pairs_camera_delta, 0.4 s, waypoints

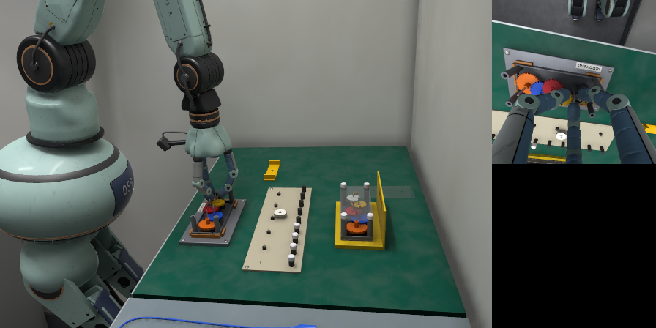R -68 58 970, 9 92 38, 51 -37 78, 14, tips 0 -15 146, 13 7 146, -13 7 146. Base. Camera 475, -8 -92 -38

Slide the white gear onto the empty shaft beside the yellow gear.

position x=-1 y=-14 z=-6 thumb thumb_x=+0 thumb_y=+0 thumb_z=+0 index index_x=+0 index_y=+1 index_z=+0 middle middle_x=+0 middle_y=+0 middle_z=+0 | base forward=+0 left=+0 turn_left=+0.0
